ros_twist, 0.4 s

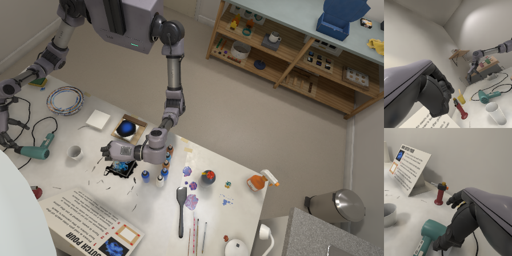R 586 -335 913, 7 40 -91, 98 15 15, 90, tips 15 -6 124, 25 99 126, 5 99 126, -15 99 122, -38 96 106. L 568 115 1054, 15 -72 -68, -19 65 -73, 0, tips 21 -44 80, 20 -46 124, 5 -44 74, -11 -40 66, -27 -38 60. Base. Camera 807 431 1914, -47 0 -88, -26 96 14

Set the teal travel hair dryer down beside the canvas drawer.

right_twist: {linear: {x: -0.001, y: 0.001, z: 0.003}, angular: {x: 0.00, y: 0.00, z: 0.00}}
right_gripper: {position: 0.090}
right_thumb: {thumb_x: 0.000, thumb_y: 0.000, thumb_z: 0.000}
right_index: {index_x: 0.000, index_y: 0.000, index_z: 0.000}
right_middle: {middle_x: 0.000, middle_y: 0.000, middle_z: 0.000}
right_ring: {ring_x: 0.000, ring_y: 0.000, ring_z: 0.000}
right_little: {little_x: 0.000, little_y: 0.000, little_z: 0.000}
left_twist: {linear: {x: 0.000, y: 0.000, z: 0.000}, angular: {x: 0.00, y: 0.00, z: 0.00}}
left_gripper: {position: 0.000}
left_thumb: {thumb_x: 0.000, thumb_y: 0.000, thumb_z: 0.000}
left_index: {index_x: 0.000, index_y: 0.000, index_z: 0.000}
left_middle: {middle_x: 0.000, middle_y: 0.000, middle_z: 0.000}
left_ring: {ring_x: 0.000, ring_y: 0.000, ring_z: 0.000}
left_little: {little_x: 0.000, little_y: 0.000, little_z: 0.000}
cmd_vel: {linear: {x: 0.000, y: 0.000}, angular: {z: 0.000}}
